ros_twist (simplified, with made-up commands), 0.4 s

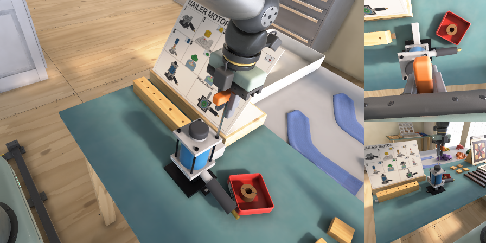R 568 -89 1094, 0 0 -100, 0 -100 0, 19. Camera 200 -342 1474, 49 51 -71, 78 -62 9

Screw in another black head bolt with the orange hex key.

twist: {linear: {x: 0.000, y: -0.001, z: -0.010}, angular: {x: 0.00, y: 0.00, z: 0.07}}
gripper: {position: 0.000}
